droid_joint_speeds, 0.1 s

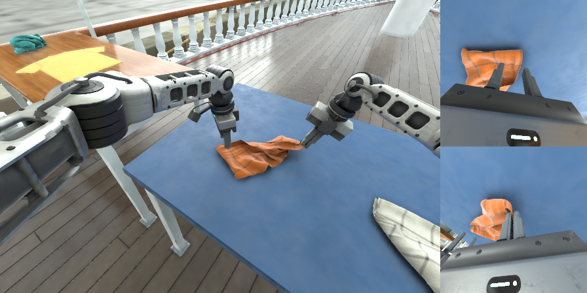R joints 66 39 -65 61 -91 82 45, 560 -255 861, 2 35 -94, -48 -82 -32, 3. L joints 83 0 -97 42 93 -75 -31, 573 2 856, 3 -10 -99, 96 28 1, 39. Torso joints 401. Base. Head 2 45. Camera 121 3 1276, 71 3 -71, 4 -100 0

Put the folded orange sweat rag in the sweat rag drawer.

[0.00, 0.01, 0.00, 0.01, 0.00, 0.00, 0.00, 0.95, -0.17, -0.20, 0.04, -0.45, 0.01, 0.02, -0.25, 0.65, 0.000, 0.000, 0.000, 0.00, 0.00, 0.00]
